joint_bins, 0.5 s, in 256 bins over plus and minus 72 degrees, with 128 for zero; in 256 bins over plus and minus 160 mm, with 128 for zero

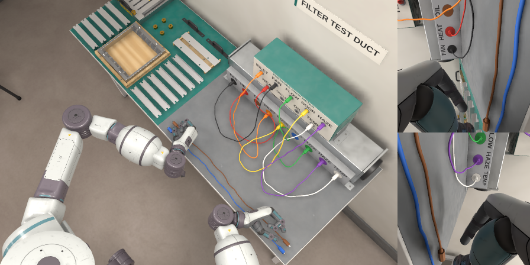R joints 118 49 -93 116 14 -109 36, 772 -329 57, 9 -87 -48, 100 6 8, 10, tips 21 37 153, 23 80 155, 9 54 93. L joints 121 45 -96 115 16 -109 37, 784 295 56, 12 87 -48, -99 9 -8, 10, tips 21 -37 153, 24 -80 155, 9 -54 92. Torso joints 268. Base. Camera 546 -370 1479, 18 37 -91, 75 -65 -12

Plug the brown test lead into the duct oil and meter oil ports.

124 125 128 123 126 125 132 21 128 128 128 128 128 128 128 128 128 123 125 128 122 127 124 132 22 128 128 128 128 128 128 128 128 128 128 128 128 128
